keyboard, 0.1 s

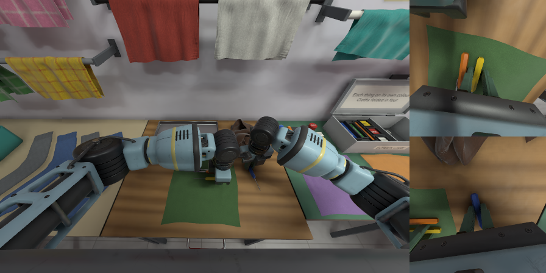R 188 516 297, 1 100 -1, 98 -1 20, 15. L 57 515 240, -1 100 0, -1 0 -100, 21. Base. Head 0 48. Camera 1310, 0 74 67, 100 0 0

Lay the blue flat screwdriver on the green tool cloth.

R> x5
